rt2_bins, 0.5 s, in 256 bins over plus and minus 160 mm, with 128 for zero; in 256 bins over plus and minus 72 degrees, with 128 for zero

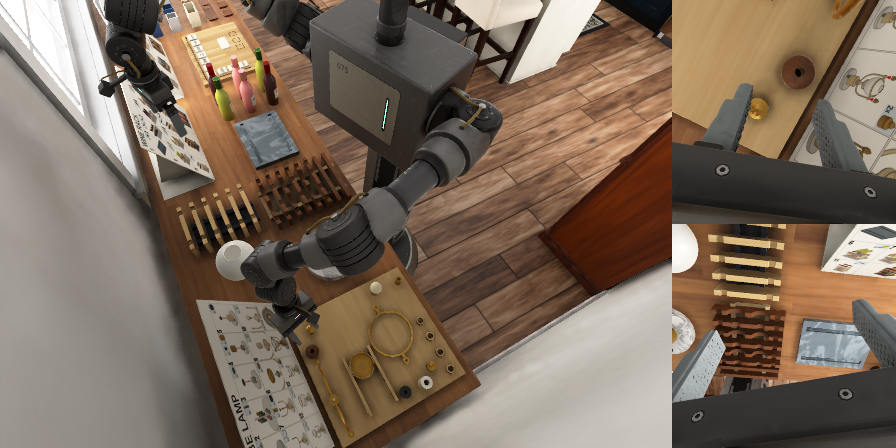R 483 -344 419, 0 0 -100, 0 -100 0, 110. L 577 227 98, 1 41 -91, 100 -4 0, 52. Base. Camera 678 430 1079, -36 -33 -87, -69 72 0

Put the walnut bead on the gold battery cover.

0 128 128 128 128 128 128 0 139 149 112 128 128 126 133 128 128 128
